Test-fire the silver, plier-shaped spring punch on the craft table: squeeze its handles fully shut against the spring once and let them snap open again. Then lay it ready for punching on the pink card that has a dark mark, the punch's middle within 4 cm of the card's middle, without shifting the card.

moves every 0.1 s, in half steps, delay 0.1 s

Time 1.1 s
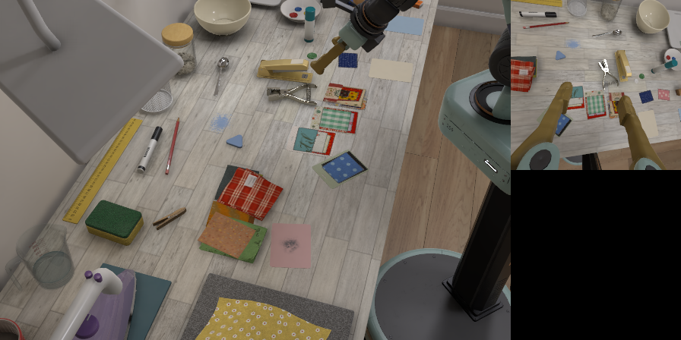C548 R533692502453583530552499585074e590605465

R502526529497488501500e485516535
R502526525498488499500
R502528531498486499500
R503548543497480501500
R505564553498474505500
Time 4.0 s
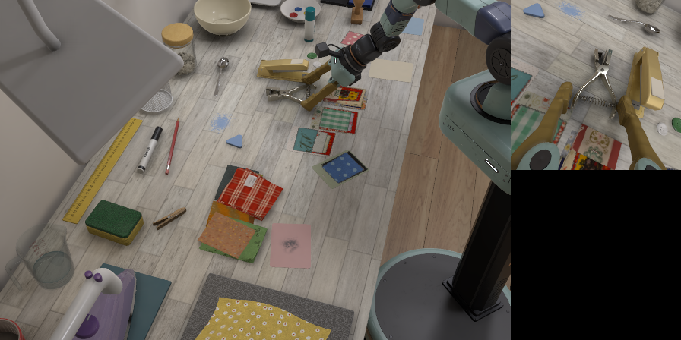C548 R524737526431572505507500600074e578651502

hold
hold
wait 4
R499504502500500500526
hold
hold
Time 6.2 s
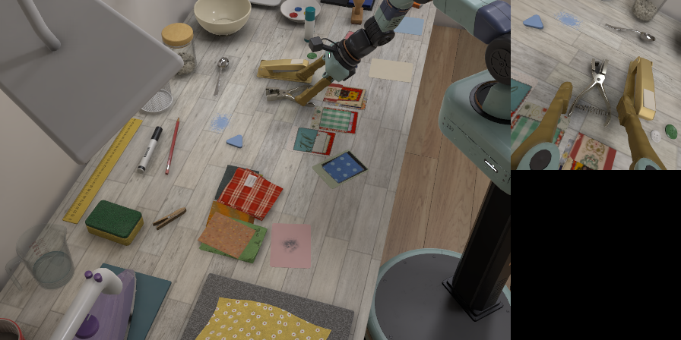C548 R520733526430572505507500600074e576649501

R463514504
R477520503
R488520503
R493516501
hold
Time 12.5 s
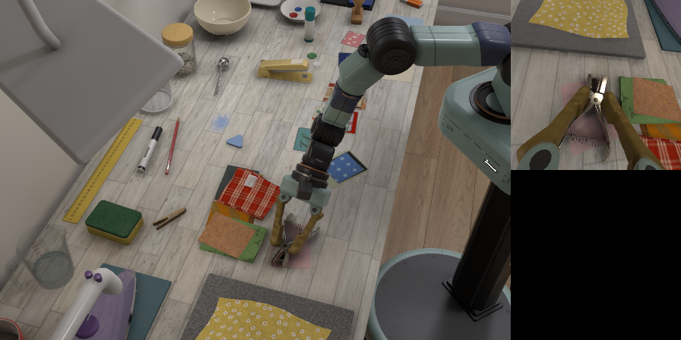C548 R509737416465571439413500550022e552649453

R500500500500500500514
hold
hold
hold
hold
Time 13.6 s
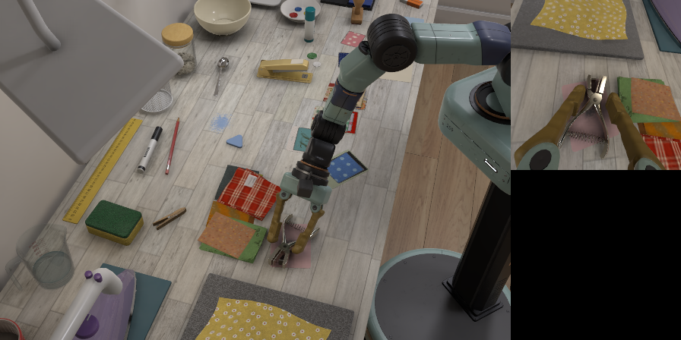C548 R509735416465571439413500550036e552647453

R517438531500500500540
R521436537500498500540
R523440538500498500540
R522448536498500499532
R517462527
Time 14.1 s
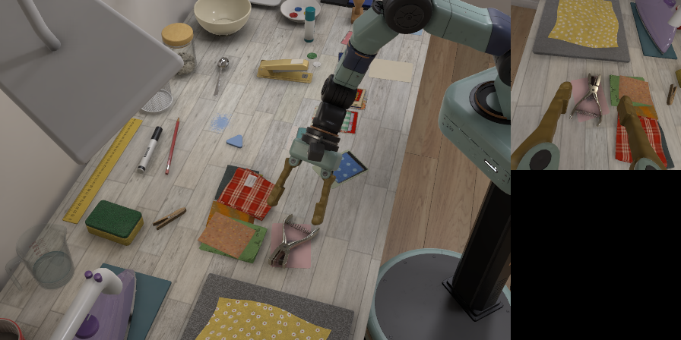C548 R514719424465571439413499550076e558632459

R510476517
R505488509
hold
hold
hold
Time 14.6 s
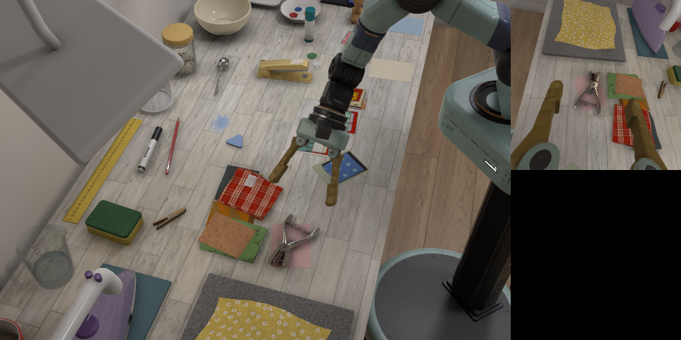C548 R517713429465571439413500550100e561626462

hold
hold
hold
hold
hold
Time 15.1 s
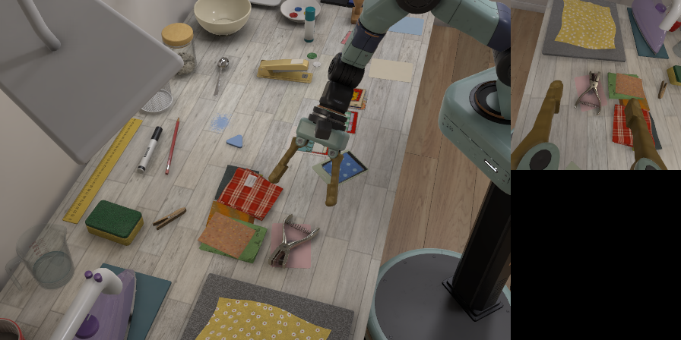C548 R517713429465571439413500550100e561627462

hold
hold
hold
hold
hold
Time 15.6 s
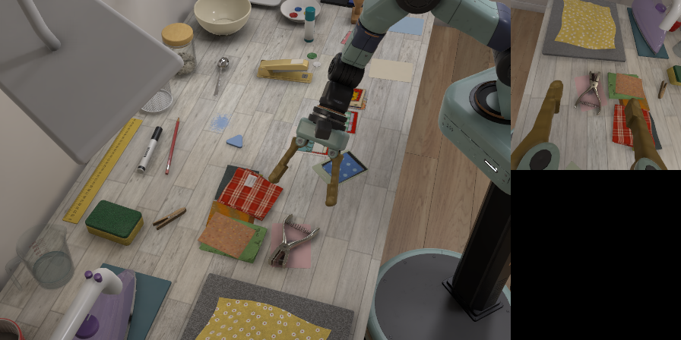C548 R517713429465571438413500550100e561627462

done
